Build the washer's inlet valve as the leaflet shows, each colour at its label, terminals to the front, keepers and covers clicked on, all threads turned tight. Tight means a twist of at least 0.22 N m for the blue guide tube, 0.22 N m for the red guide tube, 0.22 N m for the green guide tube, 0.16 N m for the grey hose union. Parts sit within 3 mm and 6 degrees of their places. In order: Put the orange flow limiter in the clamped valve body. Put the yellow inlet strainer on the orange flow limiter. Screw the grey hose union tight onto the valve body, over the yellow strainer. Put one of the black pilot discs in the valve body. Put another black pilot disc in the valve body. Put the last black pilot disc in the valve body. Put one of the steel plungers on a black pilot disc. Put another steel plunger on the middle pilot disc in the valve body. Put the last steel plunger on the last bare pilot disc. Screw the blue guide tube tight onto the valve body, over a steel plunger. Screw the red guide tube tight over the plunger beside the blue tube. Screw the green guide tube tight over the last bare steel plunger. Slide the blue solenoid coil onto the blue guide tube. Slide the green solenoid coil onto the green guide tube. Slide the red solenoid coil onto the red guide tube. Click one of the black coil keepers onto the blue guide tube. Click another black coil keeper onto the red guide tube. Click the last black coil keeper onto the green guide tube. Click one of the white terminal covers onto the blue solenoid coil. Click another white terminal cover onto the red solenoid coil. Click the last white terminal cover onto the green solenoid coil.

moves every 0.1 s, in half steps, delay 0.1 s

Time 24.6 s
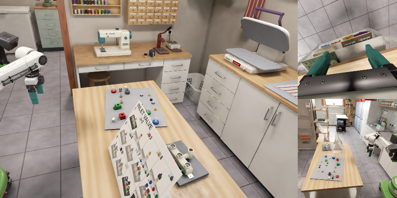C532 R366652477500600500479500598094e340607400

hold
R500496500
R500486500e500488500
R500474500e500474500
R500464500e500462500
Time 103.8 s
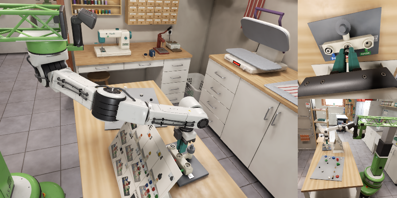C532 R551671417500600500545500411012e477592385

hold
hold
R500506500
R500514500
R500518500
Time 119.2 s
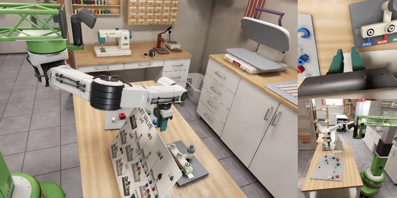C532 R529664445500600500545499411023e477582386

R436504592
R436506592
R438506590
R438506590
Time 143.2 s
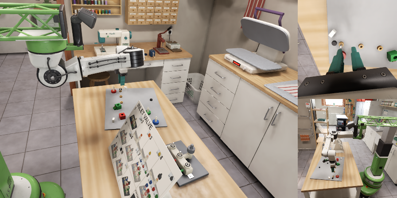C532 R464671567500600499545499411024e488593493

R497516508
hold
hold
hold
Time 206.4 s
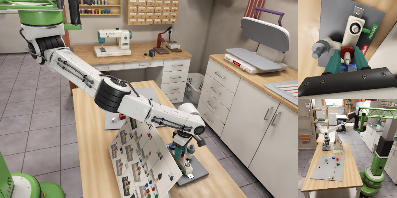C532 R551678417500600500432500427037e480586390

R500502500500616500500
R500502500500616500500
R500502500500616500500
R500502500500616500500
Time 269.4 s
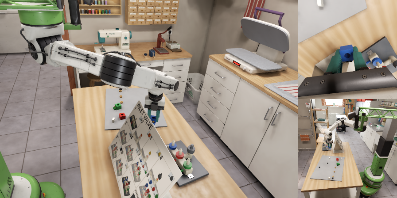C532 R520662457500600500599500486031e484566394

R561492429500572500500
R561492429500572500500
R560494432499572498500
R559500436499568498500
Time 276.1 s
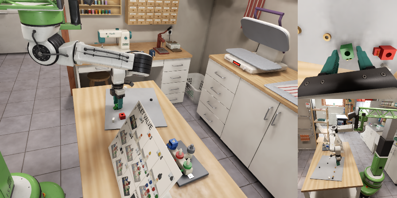C532 R465685519500600500556500417048e499586456

hold
hold
R499498498500500500460
R499500498500500500460
R500500500500500500460
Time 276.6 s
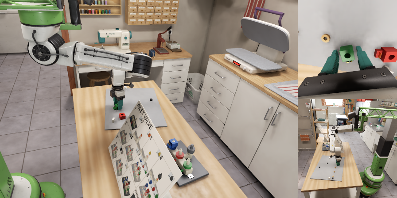C532 R465687519500600500556500417048e498587456

R500500500500500500460
R500498500500500500464
hold
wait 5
R500484500
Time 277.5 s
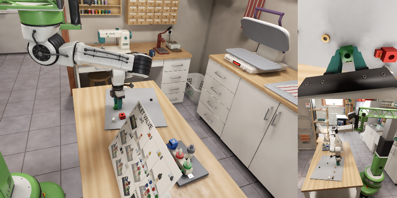C532 R465687519500600500556500417031e498587456

R500464500
R505436493
R514418483
R534426457500502500500
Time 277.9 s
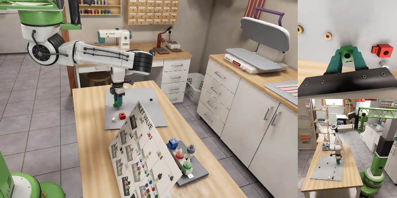C532 R465680519500600500556500417031e499582455

R553448433
R566470417500502500500
R567484413500504500500
R569492412
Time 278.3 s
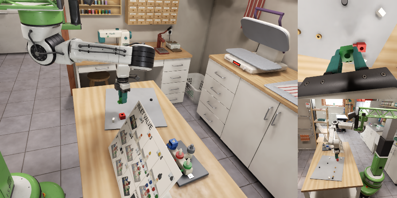C532 R475667506500600500555500417031e500571437

R570492413500502500500
R570492413500502500500
R569494412500504500500
R570494410
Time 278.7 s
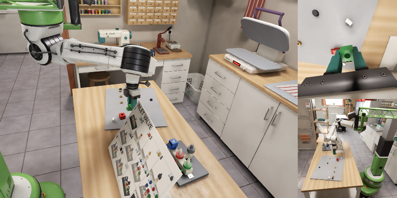C532 R491666487500600500554500416031e495566415

R570492413500504500500
R570492413
R569492412499502498500
R569492412499502498500
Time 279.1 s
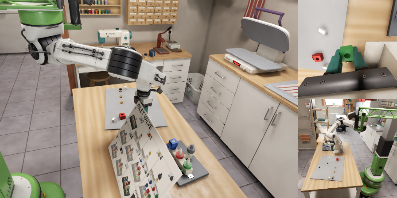C532 R506664468500600500551500414031e487563399

R569492414500504500500
R570492413500504500500
R569492412
R570494413500502500500
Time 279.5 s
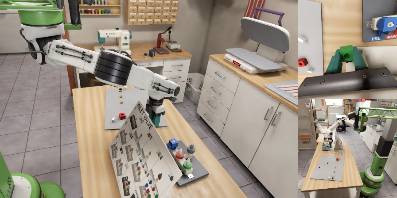C532 R521663449500600500550500413031e481563389

R570494413500504500500
R569492412
R567492413499502498500
R569492414499504498500
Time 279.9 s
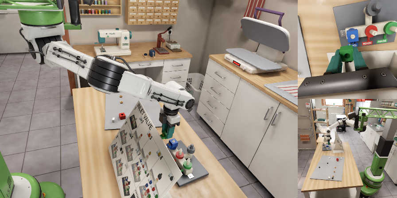C532 R537661429499600500548501412031e477566385

R570494413
R567498416499502498500
R559506425499502498500
R542514448499502498500
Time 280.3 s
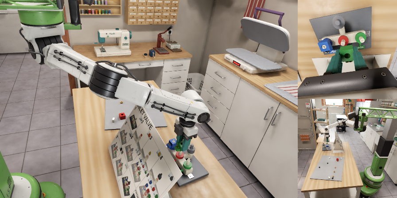C532 R551660410500600500546500411031e478572386

R522520473
R509514492
R503504497
hold
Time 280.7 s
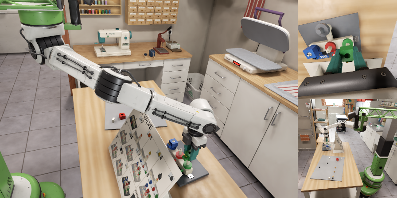C532 R558664403500600500545500411031e481577390

hold
R498508501
R500518500
R500524500
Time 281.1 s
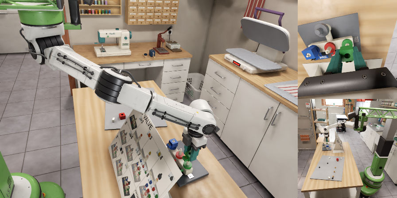C532 R558665403500600500545500411031e481578390

R498526501
R498526501
R500526500
R500522500
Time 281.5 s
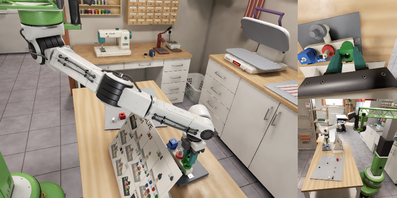C532 R558671403500600500545500411031e481581391

R500516500
R500508500
hold
R500500500
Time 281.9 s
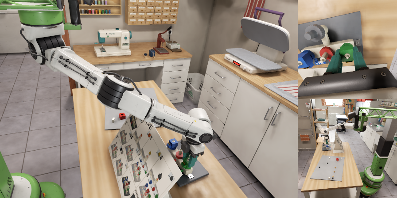C532 R558674403500600500545500411031e482584392

hold
R500500500500500500511
hold
hold
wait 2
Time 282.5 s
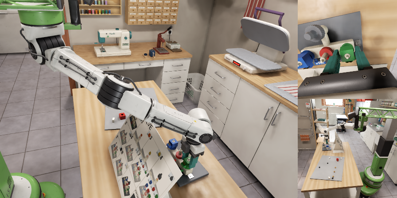C532 R558674403500600500545500411042e482584392

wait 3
R500484500
R497468503500502500506
R487448516500508500500
R475440535501514502500
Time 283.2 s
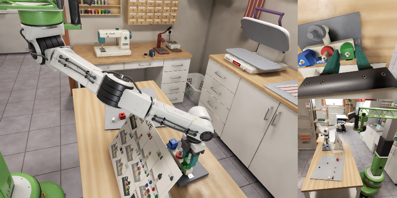C532 R558671403500600500545499410042e481582391

R459456557501524502500
R451482566500530500500
R465496546500522500500
R487500516
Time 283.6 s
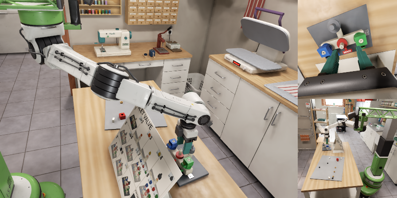C532 R550662414500600500530500404048e479572386

hold
hold
hold
Re497512497
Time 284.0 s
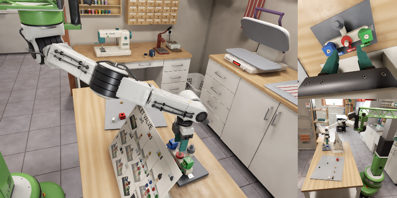C532 R548662416500600500526500403048e478571386

Re493528492
Re488536489
Re491532492
hold
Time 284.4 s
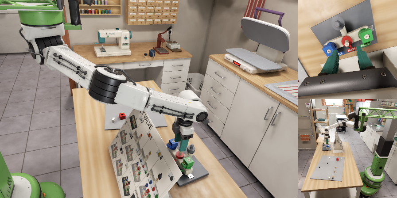C532 R548662416500600500526500403048e477576385

hold
hold
R494500511500504500500
R484500524500510500500
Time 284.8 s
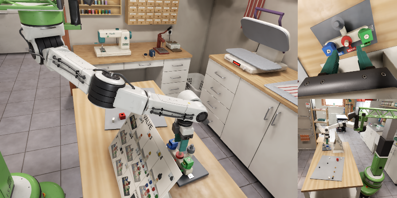C532 R548663416500600500526500403048e476578384

R470502547500520500500
R458504565500528500500
R449506576500534500500
R443506578500536500500
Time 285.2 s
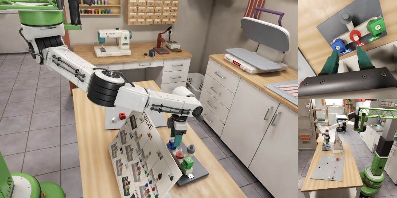C532 R542663425500600500512500401048e476576384

R442506579500536500500
R440506578500536500500
R439506576501536502500
R439504576501536502500
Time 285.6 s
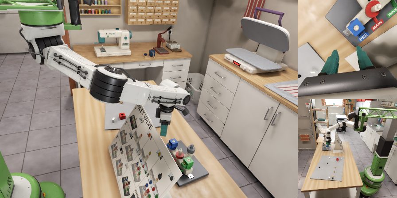C532 R530665442501600500485500401048e478574386

R438504575500538500500
R436506573500538500500
R434506570501536502500
R431506570501536502500
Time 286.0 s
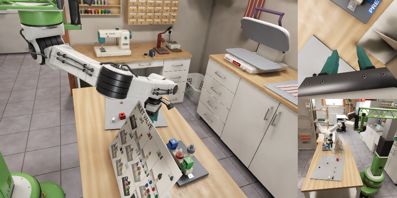C532 R516666459501600500458500409048e482574391

R430506569500536500500e522518534
R428506567500536500500
R427506565500538500500
R426506564500538500500
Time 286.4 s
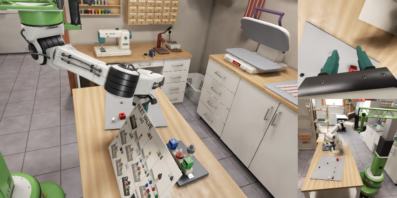C532 R501667474500600500436500423048e487577398

R423506561501536502500
R422508559500536503500
R425518554498534501500
R434526549500530500500
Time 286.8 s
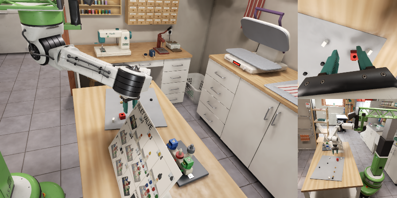C532 R484669487500600500417500444048e492583409

R455530531500520500500
R479528515500510500500
R494516505
hold
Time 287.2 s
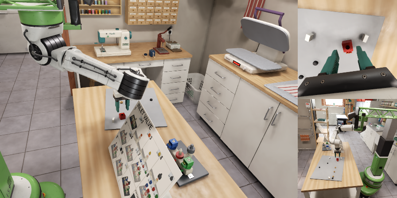C532 R475675494500600500409500458048e494591418

hold
hold
Re505484506
Re510470512
hold
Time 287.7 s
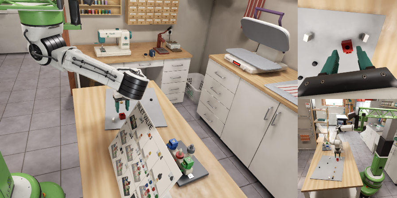C532 R474676495500600500409500458048e494591419

hold
hold
R499512498
R499526498
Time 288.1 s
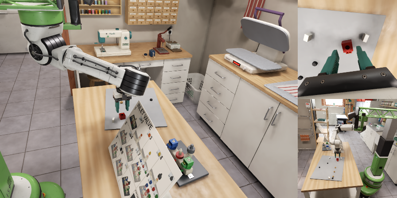C532 R474676494500600500409500458048e495588420

R500538500
R500542500
R500538500
R500528500e490530495
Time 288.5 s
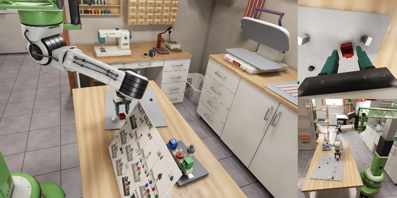C532 R474683494500600500409500458048e494593421

hold
R500504500
hold
R500500500500500500460
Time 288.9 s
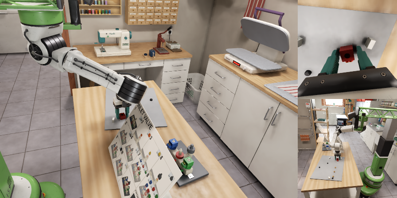C532 R474687494500600500409500458048e493597420

R500498500500500500460
R500498500500500500460
hold
R499500498500500500460
R499500498500500500465
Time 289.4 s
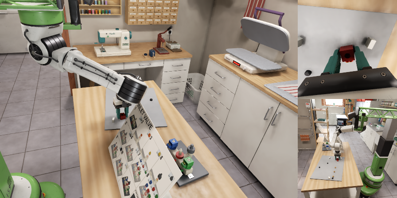C532 R474687494500600500409500458039e493597420

hold
hold
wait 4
R500484500
R500464500
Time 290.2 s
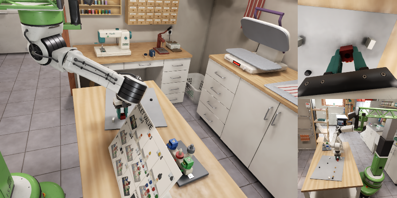C532 R474687494500600500409500458031e493597420

R504434499
R510414494500494500500
R537420473500480500500
R563440454500468500500
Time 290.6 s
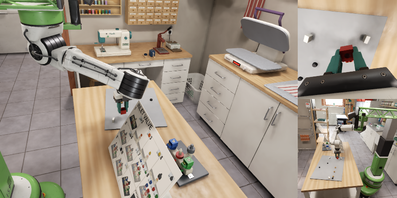C532 R475677494500600500410500457031e494589418

R581464441500460500500
R588482437500454500500
R590492433500452500500
R587492430500452500500
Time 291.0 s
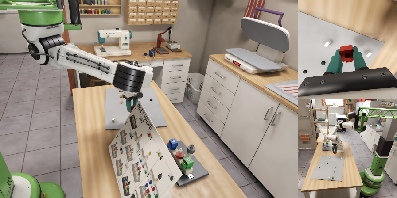C532 R489666484500600500423500436031e491577405

R585492427500454500500
R582492427500454500500
R579492424500452500500
R580492421500452497500
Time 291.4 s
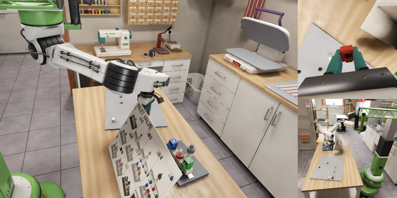C532 R508664468499600500450500413031e485572395

R577492418500452497500
R574490418500452500500
R570490416500452500500
R569492414500452500500
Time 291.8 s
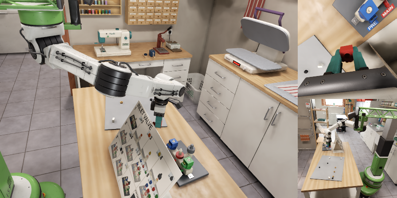C532 R527662449500600500488500401031e480572389

R566492411499452498500
R565492410499452498500
R562498412500454500500
R554504422500458500500
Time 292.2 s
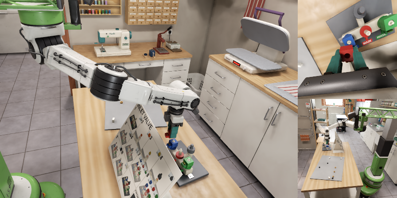C532 R542660429500600500524500403031e478573386

R537514445499472498500
R521520472499484498500
R508516491
hold
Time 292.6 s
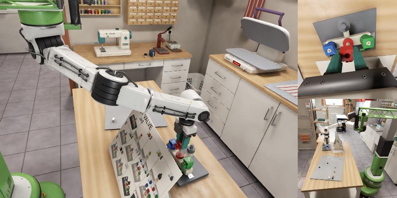C532 R551663417500600500544500410031e479578387

hold
hold
R498510501
R498524501
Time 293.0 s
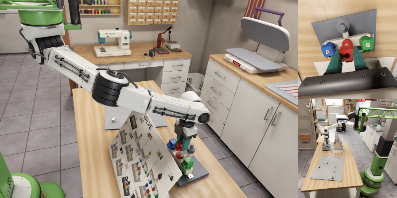C532 R551664417500600500545500411031e479578387

R500532500
R499534498
R499532498
R500526500
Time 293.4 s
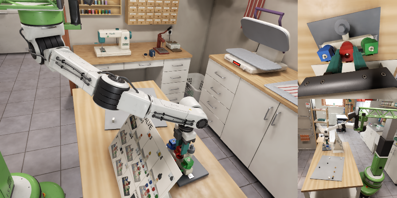C532 R551671417500600500545500411031e479582388

R498516501
hold
hold
R500500500500500500511
hold
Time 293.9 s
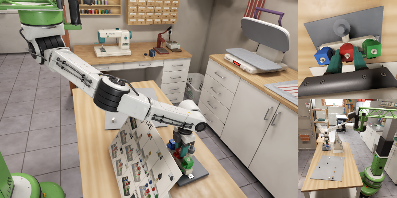C532 R551674417500600500545500411031e479584389

hold
hold
hold
hold
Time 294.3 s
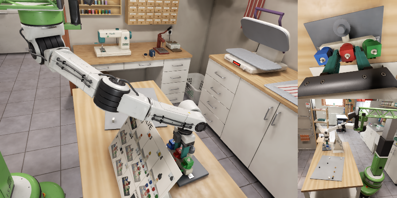C532 R551674417500600500545500411042e479585389

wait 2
R500486500
R500470503500500500494
R492450515
R482440534
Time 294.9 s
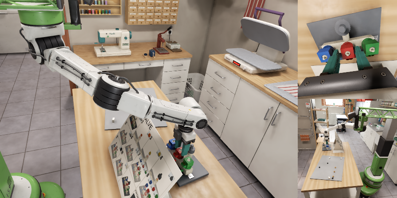C532 R551670417500600500545500411042e479583388

R472456559
R461482581
R456500593
R456504596
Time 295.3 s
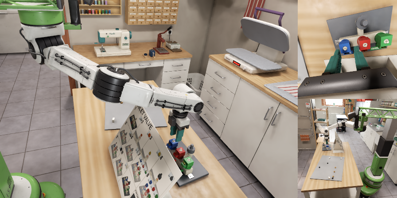C532 R544663432500600499545499411036e479575388

R456506596
R456506593
R456508593
R455508594e523508536
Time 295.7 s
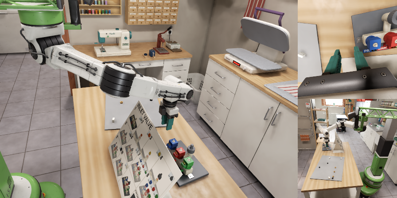C532 R534664452500600499545499411036e484574393

R455506594
R456506593
R456506593
R455508594
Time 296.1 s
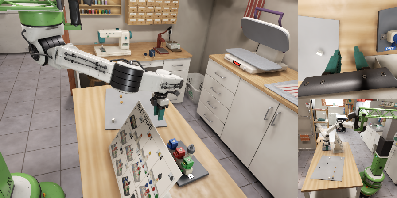C532 R525666473500600500545500411036e490575403

R455506594
R456506593
R456506593
R456506593
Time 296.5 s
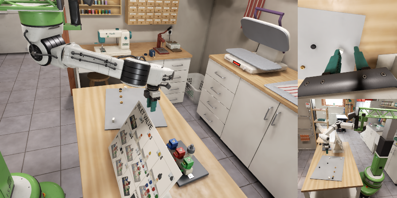C532 R515667493500600499545500411036e496577417

R456508593
R456512593
R459520588
R465526575
